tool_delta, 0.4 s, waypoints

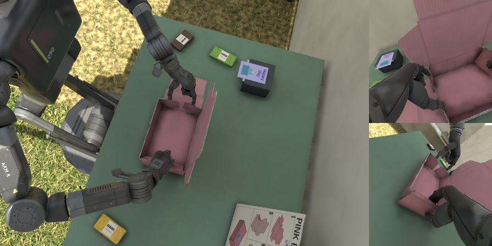R -44 1105 217, 19 98 2, 36 -9 93, 21, tips 13 31 123, 23 66 125, 6 67 124, -10 44 55, -22 42 51. L 25 1062 462, -10 91 -40, -97 0 24, 52, tips 16 -1 125, 16 -92 126, 6 -44 74, -10 -40 66, -22 -39 59. Base. Camera 1153, 3 94 33, 100 -3 0

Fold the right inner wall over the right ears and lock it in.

R502499503500501500499t502499500i500500500m500500500r500498506l501499504 L495501510498499499490t498493492i499507492m500500500r500500500l501500499 B500500500
